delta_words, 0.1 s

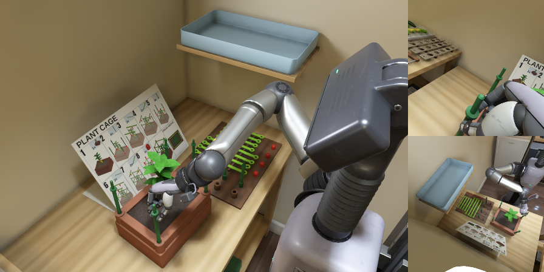R -112 659 463, -24 89 -39, -88 -3 47, 1, tips 13 29 104, 13 49 105, 6 37 61, -9 31 54. Base. Camera 1657, 1 65 76, 100 -1 0

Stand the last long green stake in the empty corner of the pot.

R down 24 close 1t501505499i501495499m500500500r500500500
